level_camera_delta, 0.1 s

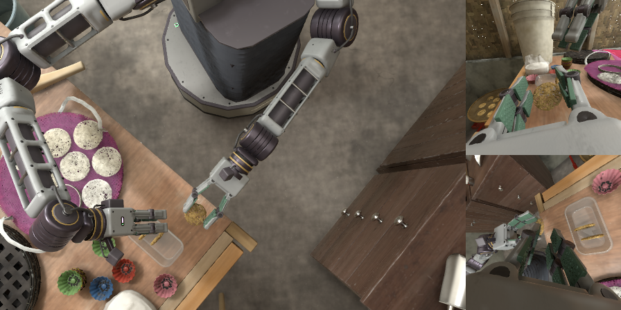R -181 880 -66, 62 78 -3, -78 61 -17, 22. L -86 949 -48, -64 11 -76, -76 -21 61, 53. Camera 1061, 0 99 10, 100 0 0

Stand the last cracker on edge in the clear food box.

R503497507505488490500 L481478523492502520498
